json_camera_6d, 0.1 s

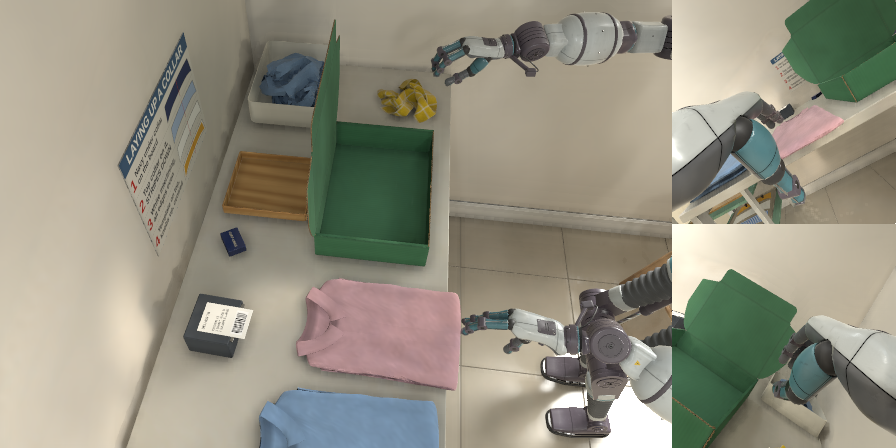R 305 -418 1610, -71 49 51, -69 -36 -62, 35, tips 21 30 153, 30 85 154, 6 86 155. L 360 264 1345, -61 39 69, 78 47 41, 119, tips 21 14 152, 30 -130 153, 6 -130 154. Base. Camera 1290, 0 -60 -80
{"right": {"position": [0.305, -0.418, 1.610], "rotation": [0.128, 0.794, -0.595, -0.694, -0.357, -0.625], "gripper": 0.035, "thumb": [0.021, 0.030, 0.153], "index": [0.030, 0.085, 0.154], "middle": [0.006, 0.086, 0.155]}, "left": {"position": [0.360, 0.264, 1.345], "rotation": [0.167, -0.788, 0.593, 0.778, 0.475, 0.412], "gripper": 0.119, "thumb": [0.021, 0.014, 0.152], "index": [0.030, -0.130, 0.153], "middle": [0.006, -0.130, 0.154]}, "base": [0.000, 0.000, 0.000]}

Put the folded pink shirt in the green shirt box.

{"right": {"position": [0.305, -0.418, 1.610], "rotation": [0.128, 0.794, -0.595, -0.694, -0.357, -0.625], "gripper": 0.036, "thumb": [0.022, 0.030, 0.153], "index": [0.030, 0.086, 0.155], "middle": [0.006, 0.086, 0.155]}, "left": {"position": [0.358, 0.265, 1.346], "rotation": [0.167, -0.790, 0.589, 0.761, 0.483, 0.432], "gripper": 0.119, "thumb": [0.021, 0.011, 0.153], "index": [0.030, -0.127, 0.154], "middle": [0.006, -0.127, 0.154]}, "base": [0.000, 0.000, 0.000]}
